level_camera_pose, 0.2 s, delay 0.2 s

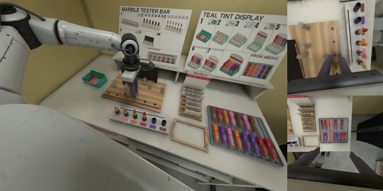R 438 204 86, 0 100 0, 88 0 -47, 128. L -51 408 366, 0 100 0, -26 0 -97, 30. Base. Head 28 49. Camera 1335, 0 76 65, 100 0 0
R610551271500600500588500453128 L487602341500600500474500403030 B500500500 E500500

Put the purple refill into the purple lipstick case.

R610551272 L487611341500600500474500403030
